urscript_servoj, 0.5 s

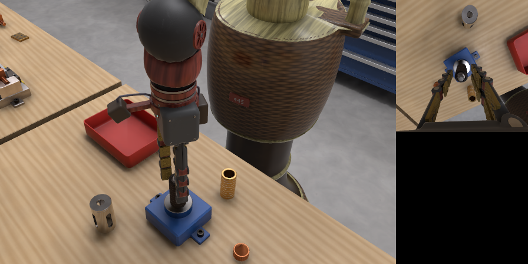R joints -9 21 32 88 1 39 -132, 609 94 107, 1 1 -100, -64 -77 -1, 46. Torso joints 260. Camera 950 357 591, -63 -41 -66, -55 83 1
servoj([-0.1567, 0.3696, 0.5556, 1.5300, 0.0093, 0.6740, -2.2986])
rq_move(165)
set_torso([0.260])

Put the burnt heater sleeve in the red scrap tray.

servoj([-0.1554, 0.3706, 0.5551, 1.5289, 0.0092, 0.6744, -2.3000])
rq_move(212)
